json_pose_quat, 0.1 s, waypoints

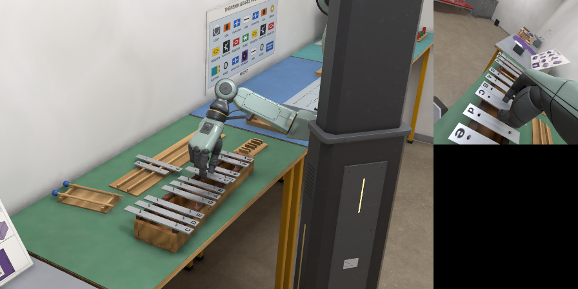R 152 346 107, -1 2 -100, -66 75 2, 9, tips 20 37 148, 21 75 150, 9 54 76, -13 52 67. Base. Camera -1387 787 994, 86 -26 -44, -28 -96 3
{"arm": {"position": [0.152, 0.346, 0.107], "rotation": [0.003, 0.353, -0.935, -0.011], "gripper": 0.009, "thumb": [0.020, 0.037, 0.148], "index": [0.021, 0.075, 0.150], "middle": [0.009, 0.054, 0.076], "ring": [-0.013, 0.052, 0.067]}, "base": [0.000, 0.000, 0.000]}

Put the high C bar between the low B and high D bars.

{"arm": {"position": [0.152, 0.346, 0.099], "rotation": [-0.002, 0.353, -0.935, 0.016], "gripper": 0.000, "thumb": [0.021, 0.046, 0.146], "index": [0.022, 0.066, 0.148], "ring": [-0.013, 0.051, 0.068]}}
